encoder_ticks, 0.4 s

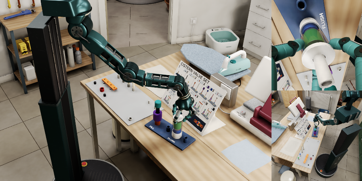R joints 2 40 49 5 -63 169, 599 -14 149, -24 -3 -97, -96 -13 24, 51, tips 0 -33 152, 30 17 152, -30 17 152. Torso joints 836. Base. Camera 620 -1556 1431, -14 80 -58, 99 16 -1
2070,2499,2608,2105,1331,3972,51,0,-33,152,30,17,152,-30,17,152,836,0,0,2048

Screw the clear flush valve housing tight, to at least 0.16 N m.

2069,2501,2605,2103,1330,3975,60,0,-39,152,35,20,153,-35,20,153,836,0,0,2048
